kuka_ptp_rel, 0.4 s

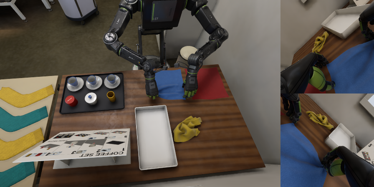R joints 75 30 -83 82 50 -61 50, 619 -117 14, 0 1 -100, 99 14 0, 0, tips 16 46 122, 28 51 124, 6 53 125, -10 43 56, -22 42 51. L joints 74 26 -76 81 47 -69 51, 617 94 35, -1 0 -100, -99 11 1, 60, tips 15 -9 124, 21 -85 126, 4 -84 125, -13 -83 121, -27 -84 109. Torso joints 318. Base. Camera 987 -245 802, -44 5 -90, 9 100 1

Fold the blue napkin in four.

L: PTP_REL {A1 -0.11, A2 -0.45, A3 -0.08, A4 -0.30, A5 -0.25, A6 0.03, A7 0.20}
L: GRIP(46.7)
L: SET_thumb({thumb_x 0.0, thumb_y -5.5, thumb_z 0.0})
L: SET_index({index_x -0.1, index_y 6.3, index_z 0.0})
L: SET_middle({middle_x 0.0, middle_y 6.3, middle_z 0.1})
L: SET_ring({ring_x -0.1, ring_y 5.4, ring_z 0.0})
L: SET_little({little_x -0.1, little_y 5.6, little_z 0.2})
